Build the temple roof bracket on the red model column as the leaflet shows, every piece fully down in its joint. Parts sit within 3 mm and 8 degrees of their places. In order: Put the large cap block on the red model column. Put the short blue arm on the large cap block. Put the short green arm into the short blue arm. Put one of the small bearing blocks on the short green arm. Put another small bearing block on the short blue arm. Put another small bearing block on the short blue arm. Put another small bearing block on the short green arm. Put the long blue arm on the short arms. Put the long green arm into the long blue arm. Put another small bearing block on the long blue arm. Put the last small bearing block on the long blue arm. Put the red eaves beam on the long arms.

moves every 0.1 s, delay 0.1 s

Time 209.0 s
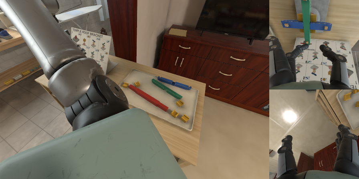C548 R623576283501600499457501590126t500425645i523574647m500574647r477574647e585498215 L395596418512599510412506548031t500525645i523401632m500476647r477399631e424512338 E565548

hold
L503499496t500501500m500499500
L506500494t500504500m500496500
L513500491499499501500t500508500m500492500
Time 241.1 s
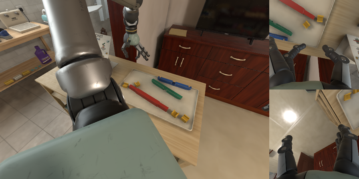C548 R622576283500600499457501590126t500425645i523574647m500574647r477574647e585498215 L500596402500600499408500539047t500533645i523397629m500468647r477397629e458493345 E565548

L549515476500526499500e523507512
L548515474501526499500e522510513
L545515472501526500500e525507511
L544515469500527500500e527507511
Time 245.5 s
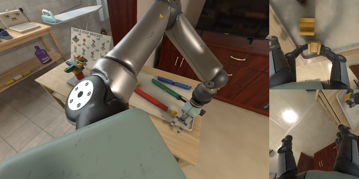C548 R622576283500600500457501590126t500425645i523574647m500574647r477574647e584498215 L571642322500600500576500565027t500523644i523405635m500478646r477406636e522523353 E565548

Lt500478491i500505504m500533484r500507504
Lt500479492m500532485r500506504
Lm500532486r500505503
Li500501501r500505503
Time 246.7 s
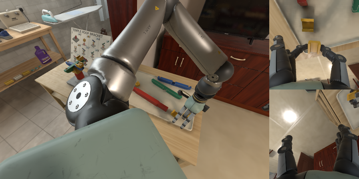C548 R622576283500600500457501590126t500425645i523574647m500574647r477574647e584498216 L570631324500600500576500565028t500523644i523411640m500478646r477418644e515515353 E565548

L494480536500498500500e475496511
L491480543500497500500t500482494m500528488r500502501e472498512
L487481546500497500500r500503501e472498510
L484480547500497501500e471497508
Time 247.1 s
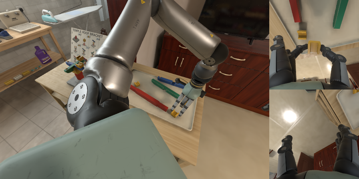C548 R622577283500600500457501590126t500425645i523574647m500574647r477574647e584498215 L567623340500600499574500568028t500523644i523411640m500478646r477420644e502514358 E565548

L482479546501497501500e473498506
L480479546501497500500
L477480546501497500500
L474481543500497501500
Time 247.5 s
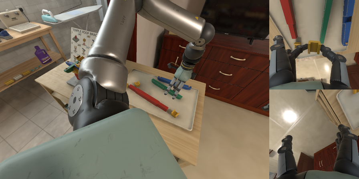C548 R622576283500600500457501590126t500425645i523574647m500574647r477574647e584498215 L559614361500600499571500571028t500523644i523411640m500478646r477422645e488513361 E565548

L472481542500497501500
L470481540501498500500m500527489
L468481539501498500500e480492497
L466481537501497501500e484484492
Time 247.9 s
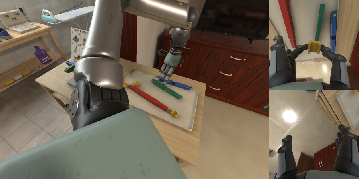C548 R622576283500600500457501590126t500425645i523574647m500574647r477574647e584498215 L549607378500600499568501573028t500523644i523411640m500478646r477422645e479513362 E565548

L464480537501497501500e485485491
L462481535501497500500e486486491
L461481533501497500500e487489492
L459481531501498501500e488492493
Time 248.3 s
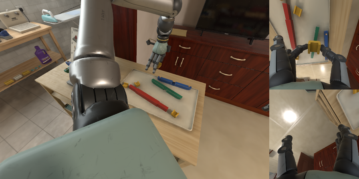C548 R622576283500600500457501590126t500425645i523574647m500574647r477574647e584498215 L534600395500600499565500576028t500523644i523411640m500478646r477422645e471507358 E565548

L457482529500498501500e491489491
L456482527500497501500e492488491
L454481524501497501500
L453482522501497500500
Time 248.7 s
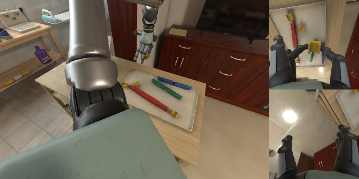C548 R622577283500600500457501590126t500425645i523574647m500574647r477574647e585498215 L513592410500600499562501579028t500523644i523411640m500478646r477422645e463502353 E565548

L452483520500498500500
L452483518500498501500e498493493
L452482516500497501500e501490492
L450481514e500492493
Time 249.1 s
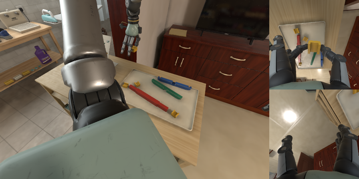C548 R622576283500600499457501590126t500425645i523574647m500574647r477574647e585498215 L493584419500600499559501581028t500523644i523411640m500478646r477422645e459499350 E565548

L449482512501498501500
L448484510501497501500
L448484508500497500500
L447483506500498500500
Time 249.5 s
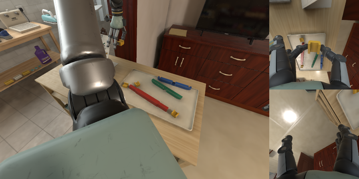C548 R622576283500600500457501590126t500425645i523574647m500574647r477574647e585498215 L470577425500600499556501583028t500523644i523411640m500478646r477422645e457497348 E565548

L449485503500498501500
L447489501500498501500
L445493499500498501500
L445497496500498501500
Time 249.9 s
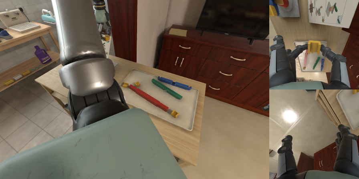C548 R622576283500600500457501590126t500425645i523574647m500574647r477574647e585498215 L447572427500600499553501585028t500523644i523411640m500478646r477422645e455498348 E565548

L445498495500498500500
L445499492500497500500
L446499490
L448501488500498501500
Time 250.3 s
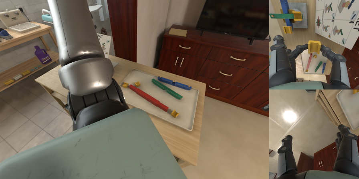C548 R622576283500600500457501590126t500425645i523574647m500574647r477574647e585498215 L426572425500600499550501586028t500523644i523411640m500478646r477422645e451501349 E565548

L447504486500497501500e483515503
L450513484e479517502
L453521484500498501500e477518500
L457527484500498501500e476519498
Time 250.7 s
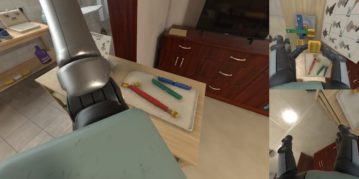C548 R623576283500600500457501590126t500425645i523574647m500574647r477574647e585498215 L401576420500600499548501588028t500523644i523411640m500478646r477422645e440508349 E565548

L464528485
L479518490500499501500
hold
hold
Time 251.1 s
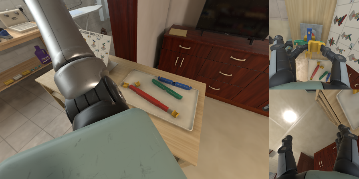C548 R623576283500600500457501590126t500425645i523574647m500574647r477574647e585498215 L389586415500600499546501589028t500523644i523411640m500478646r477422645e434512347 E565548

L501498498
L498501497
L489511494
L482522491500499500500
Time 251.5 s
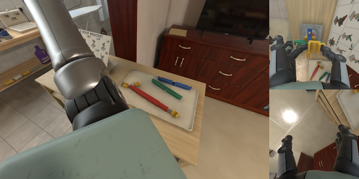C548 R623577283500600500457501590126t500425645i523574647m500574647r477574647e585498215 L388586415499600499546502589028t500523644i523411640m500478646r477422645e433512347 E565548

L485525492
L492521495
L497514497
L499509498
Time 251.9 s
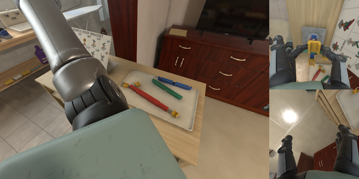C548 R623576283500600500457501590126t500425645i523574647m500574647r477574647e585498215 L383596413499600499545501589028t500523644i523411640m500478646r477422645e429516346 E565548

L500505498
L500503498
hold
L499499498
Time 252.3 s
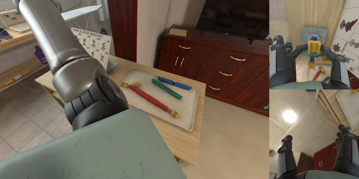C548 R623576283500600499457501590126t500425645i523574647m500574647r477574647e585498215 L383599413499600499545502589028t500523644i523411640m500478646r477422645e428518346 E565548

hold
hold
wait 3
L500500498500500499500
L499502498500500498500
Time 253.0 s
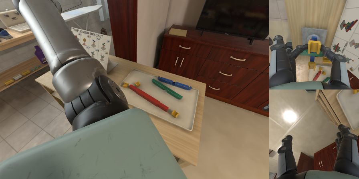C548 R623576283500600500457501590126t500425645i523574647m500574647r477574647e585498215 L383599412500600499545501589028t500523644i523411640m500478646r477422645e428518346 E565548

L499504499500500498500
L499505499500501498500
L499504498
L500504498
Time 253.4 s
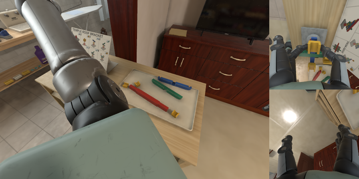C548 R623576283500600499457501590126t500425645i523574647m500574647r477574647e585498215 L382601412502600498546501589028t500523644i523411640m500478646r477422645e427520347 E565548

L500503498
L500503498
L500503498
L500503498
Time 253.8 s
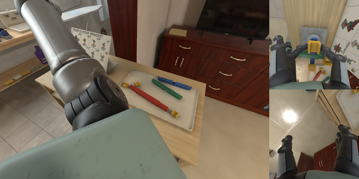C548 R623576283500600500457501590126t500425645i523574647m500574647r477574647e585498215 L383603412502600498546500589028t500523644i523411640m500478646r477422645e427521347 E565548

L500502498
hold
hold
hold
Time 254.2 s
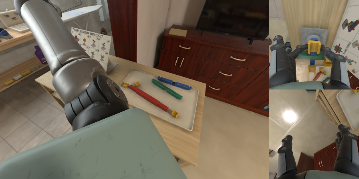C548 R623576283500600500457501590126t500425645i523574647m500574647r477574647e585498215 L383604412502600498546500589028t500523644i523411640m500478646r477422645e426521346 E565548

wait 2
Lt500491497m500514496
Lt500500501m500501500
Lt500501500m500499500
hold
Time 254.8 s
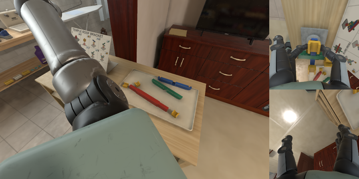C548 R623576283500600500457501590126t500425645i523574647m500574647r477574647e585498215 L383604412502600498546500589029t500524645i523411640m500477647r477422645e426521346 E565548

Lt500501499
Lm500500499
Lt500505500i500499499m500496500r500498499
Lt500507500i500493495m500493500r500488494
Li500492494r500486492
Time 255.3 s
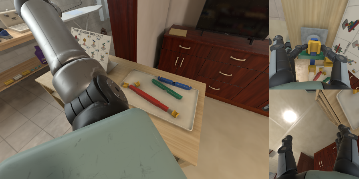C548 R623576283500600500457501590126t500425645i523574647m500574647r477574647e585498215 L383604412502600498546500589038t500528644i523410639m500473646r477420644e426521346 E565548

Lt500504500i500491493m500497500r500486492
Lr500487491
Lr500490493
Li500496497r500491493
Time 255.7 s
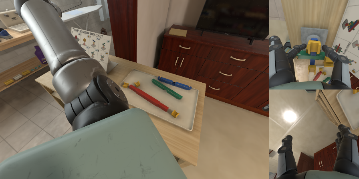C548 R623576283500600500457501590126t500425645i523574647m500574647r477574647e585498215 L383604412502600498546500589045t500532644i523404635m500470646r477403634e426521346 E565548

hold
Li500496497
Li500496496
L500497499
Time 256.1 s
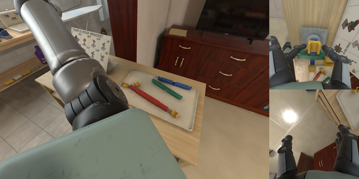C548 R623576283500600500457501590126t500425645i523574647m500574647r477574647e585498215 L383604412502600498546500589045t500532644i523400632m500470646r477398630e426521346 E565548

L500494499i500496497
L501487498i500498498
L502479497i500496496
L507478496500499500500t500501500i500498498m500499500
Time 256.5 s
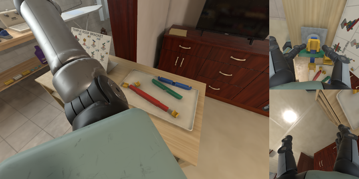C548 R623576283500600499457501590126t500425645i523574647m500574647r477574647e585498215 L383599412502600498546501589045t500532644i523399631m500470646r477398630e428518346 E565548

L515482495
L524489492
L533494490500499500500e493484483
L542498488500498499500
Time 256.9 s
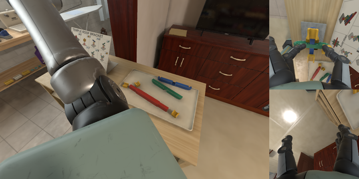C548 R623576283500600499457501590126t500425645i523574647m500574647r477574647e585498215 L391594410502600498545501589046t500533644i523397629m500469646r477398630e428512342 E565548

L549499487500498499500
L552499486500498500500
L553499486500498500500
L551503487
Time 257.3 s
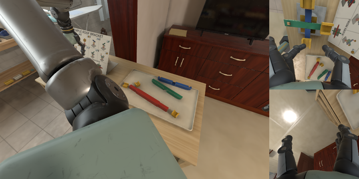C548 R623577283500600499457501590126t500425645i523574647m500574647r477574647e585498215 L416594404501600499542500591046t500533644i523397629m500469646r477398630e422505330 E565548

L548509488500499500500
L545517488500498500500
L544524488
L544528489500499499500
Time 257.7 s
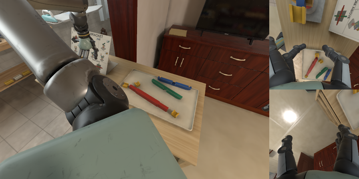C548 R623577283500600499457501590126t500425645i523574647m500574647r477574647e585498215 L437601400501600499540500592046t500533644i523397629m500469646r477398630e419507329 E565548

L544530489500498499500
L544529489
L545529488500499500500
L543529488
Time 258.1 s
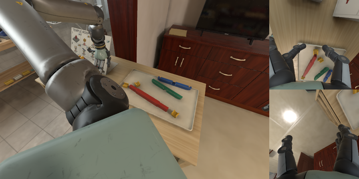C548 R623577283500600499457501590126t500425645i523574647m500574647r477574647e585498215 L454613396501600499538500592046t500533644i523397629m500469646r477398630e418513334 E565548

L542529489501499500500
L539526490501498500500e511522523
L535522490e512522522
L529518492
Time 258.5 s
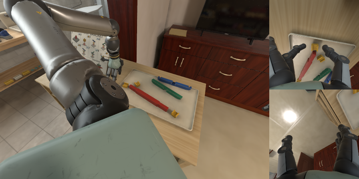C548 R622576283500600500457501590126t500425645i523574647m500574647r477574647e585498215 L473626391500600500536500593046t500533644i523397629m500469646r477398630e423523345 E565548

L522515493500499500500
L515510494
L510506496
L505503498
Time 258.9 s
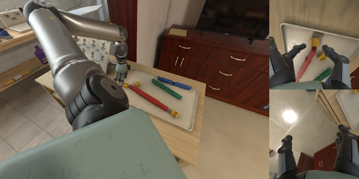C548 R622576283500600500457501590126t500425645i523574647m500574647r477574647e585498215 L481631389500600500535500594046t500533644i523397629m500469646r477398630e426527350 E565548

hold
L500499499
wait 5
L500501498
L501504498
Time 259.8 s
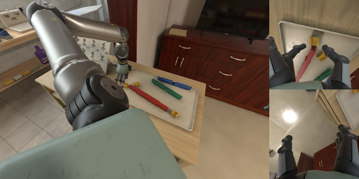C548 R622576283500600500457501590126t500425645i523574647m500574647r477574647e585498215 L482632389500600500535500594046t500533644i523397629m500469646r477398630e427528350 E565548

L502509498
L502513498
L501515498501500500500
L501514498t500499500m500501500
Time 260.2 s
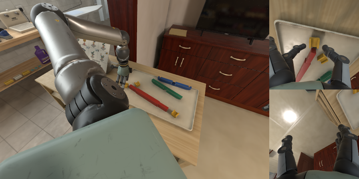C548 R622576283500600500457501590126t500425645i523574647m500574647r477574647e585498215 L483637388500600500535500594046t500533644i523397629m500469646r477398630e428530352 E565548

L500511498t500496500m500505500
L499509499t500492500m500508500
L499506499
L499503499t500493499i500502502m500511498r500502501
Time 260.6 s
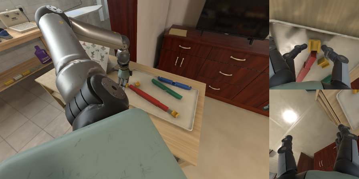C548 R622576283500600500457501590126t500425645i523574647m500574647r477574647e585498215 L483642388500600500535500594035t500527644i523397629m500475646r477398630e429531353 E565548

Lt500500501i500500501m500500501r500500499
L500499499t500498500m500504499r500499499
Lt500486496i500503502m500520493r500502502
Lt500475490i500505505m500536482
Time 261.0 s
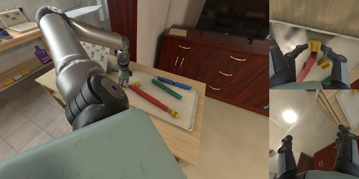C548 R622576283500600500457501590126t500425645i523574647m500574647r477574647e585498215 L483642388500600500535500594030t500526645i523399631m500478646r477398629e429531353 E565548

Lt500472488i500507506m500539479r500506505
Li500506505m500537481r500506505
Lt500476490i500506505m500535483r500506505
Lt500477491i500505504m500533484r500507505
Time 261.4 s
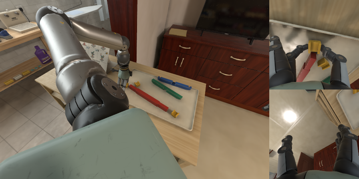C548 R622576283500600500457501590126t500425645i523574647m500574647r477574647e585498215 L483642388500600500535500594027t500524644i523407637m500479646r477405635e429531353 E565548

Lt500478492i500504503m500533485r500507505
Lm500532486r500507504
Lt500479492m500531486r500507504
Lr500507504
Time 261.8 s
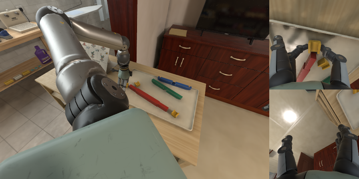C548 R622576283500600500457501590126t500425645i523574647m500574647r477574647e585498215 L483642388500600500535500594028t500524644i523410640m500478646r477412640e429531353 E565548

Lt500480493m500530487r500507504
L499495499t500481493i500501500r500506503
L499490499m500529487
L500482498r500503501
